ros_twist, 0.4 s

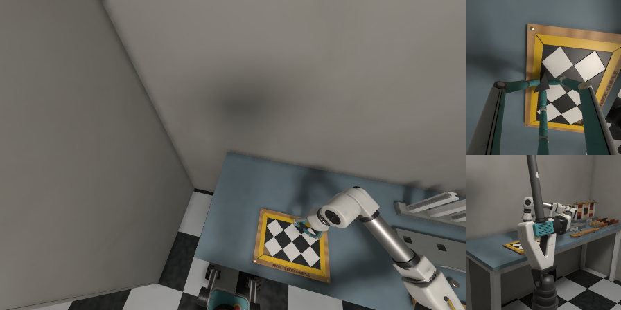R 499 -257 56, 4 5 -100, -91 41 -1, 21, tips 0 -16 199, 15 9 199, -15 8 199. Base. Camera 277 7 862, 54 13 -83, 23 -97 -1

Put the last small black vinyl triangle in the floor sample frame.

twist: {linear: {x: -0.189, y: 0.203, z: -0.005}, angular: {x: 0.12, y: 0.00, z: -0.54}}
gripper: {position: 0.006}
thumb: {thumb_x: 0.000, thumb_y: 0.000, thumb_z: 0.000}
index: {index_x: 0.000, index_y: 0.000, index_z: 0.000}
middle: {middle_x: 0.000, middle_y: 0.000, middle_z: 0.000}
cmd_vel: {linear: {x: 0.000, y: 0.000}, angular: {z: 0.000}}
